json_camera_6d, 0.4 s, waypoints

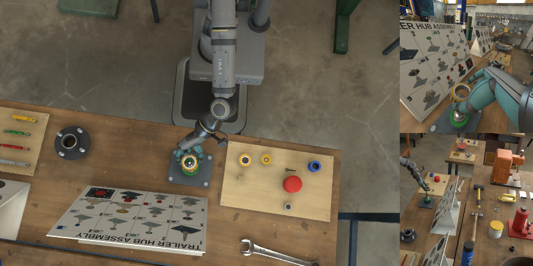R -33 89 1031, 3 78 63, -100 6 -3, 31, tips 12 10 104, 12 69 105, 5 38 53. Base. Camera 1172, 1 -23 -97
{"arm": {"position": [-0.033, 0.089, 1.031], "rotation": [0.060, 0.627, -0.777, -0.998, 0.061, -0.028], "gripper": 0.031, "thumb": [0.012, 0.010, 0.104], "index": [0.012, 0.069, 0.105], "middle": [0.005, 0.038, 0.053]}, "base": [0.000, 0.000, 0.000]}

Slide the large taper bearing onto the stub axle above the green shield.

{"arm": {"position": [-0.034, 0.100, 1.078], "rotation": [0.060, 0.627, -0.777, -0.998, 0.062, -0.027], "gripper": 0.015, "thumb": [0.013, 0.024, 0.103], "index": [0.014, 0.055, 0.104], "middle": [0.005, 0.038, 0.053]}, "base": [0.000, 0.000, 0.000]}
